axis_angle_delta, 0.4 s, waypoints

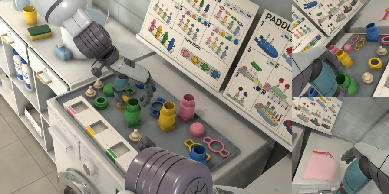R 770 -378 304, 1 0 -100, 100 0 1, 119, tips 21 -14 152, 30 130 154, 6 130 155. L 770 208 106, 1 0 -100, -100 8 -1, 48, tips 22 -23 153, 34 -92 155, 9 -92 154. Camera 531 -653 912, 23 71 -66, 96 -26 6

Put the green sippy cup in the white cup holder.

right position: 0.1 0.0 0.0
left position: 0.0 0.0 -1.0; rotation: 0.54 0.37 -0.76 0.1; gripper: 4.4; thumb: 0.0 -0.2 0.0; index: 0.0 0.3 0.0; middle: 0.0 0.2 0.0
